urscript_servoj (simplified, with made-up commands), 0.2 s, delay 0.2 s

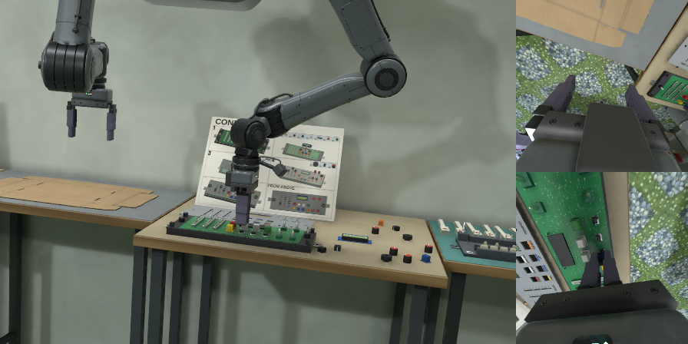R joints 22 39 -96 108 -41 -61 49, 118 -132 58, 0 0 -100, -99 12 0, 11. L joints -30 -5 10 130 5 -100 -16, 253 300 215, 0 0 -100, 0 -100 0, 94. Torso joints 657. Base. Camera -1247 -235 401, 99 5 -16, 7 -99 8
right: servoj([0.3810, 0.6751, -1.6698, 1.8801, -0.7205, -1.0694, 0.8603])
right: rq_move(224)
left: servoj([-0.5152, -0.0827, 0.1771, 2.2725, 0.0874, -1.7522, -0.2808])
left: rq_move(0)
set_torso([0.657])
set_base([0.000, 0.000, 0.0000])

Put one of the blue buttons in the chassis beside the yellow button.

right: servoj([0.3910, 0.6774, -1.6966, 1.8694, -0.6658, -1.0581, 0.8271])
right: rq_move(254)
set_base([0.000, 0.000, -0.0002])
